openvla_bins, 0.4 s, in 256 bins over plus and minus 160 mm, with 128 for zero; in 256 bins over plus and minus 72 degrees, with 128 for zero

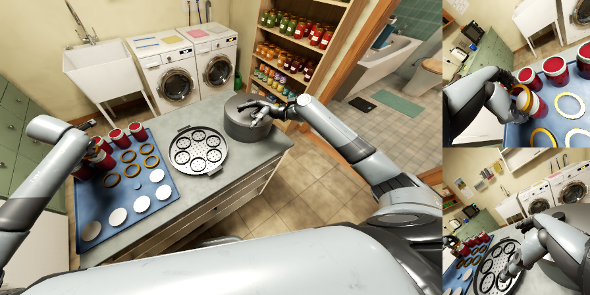R 107 -132 640, -86 48 17, -32 -77 56, 96, tips 17 -13 122, 29 106 123, 6 107 125, -13 40 67. L -549 9 610, 0 59 80, 82 47 -34, 65, tips 17 -8 124, 27 -89 125, 6 -89 124, -14 -42 57. Camera 644, 0 -59 -81

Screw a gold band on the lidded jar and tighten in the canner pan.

128 128 128 128 128 128 255 128 128 128 128 128 128 128 128 128 128 128 128 129 126 129 128 126 126 133 128 128 128 128 128 128 128 128 128 128 128 128
